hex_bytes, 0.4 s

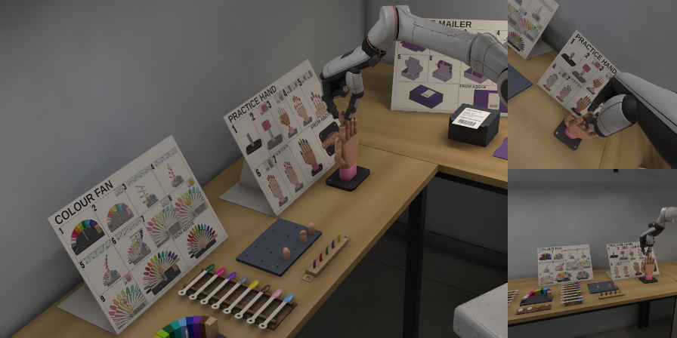R 177 976 1900, 1 100 0, -90 1 43, 3, tips 21 49 176, 23 82 178, 10 64 89, -14 61 79, -31 60 72. Base. Camera 1200, -3 51 86, 100 6 0

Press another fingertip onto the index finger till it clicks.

8087F38367C884772DFFF800800800800800800800800800800800800800800800800800800
